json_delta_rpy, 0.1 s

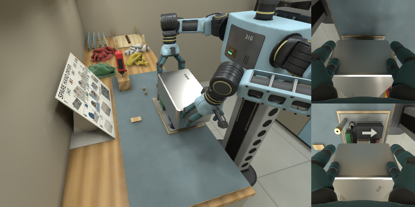R 390 -115 1054, 0 19 -98, -100 0 0, 96, tips 19 -56 131, 19 56 131, -19 55 130, -19 -57 131. L 391 192 1022, 0 -39 -92, 100 0 0, 95, tips 18 56 132, 19 -56 131, -19 -57 130, -19 56 131. Base. Camera 656 580 1440, -20 -76 -62, -96 28 -3

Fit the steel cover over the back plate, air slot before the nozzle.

{"right": {"position": {"x": -0.3, "y": -6.5, "z": 5.5}, "rotation": {"roll": 1.0, "pitch": 0.1, "yaw": 0.0}}, "left": {"position": {"x": 0.2, "y": -6.2, "z": 10.9}, "rotation": {"roll": 1.0, "pitch": -0.1, "yaw": 0.0}, "grip": 0.86}}
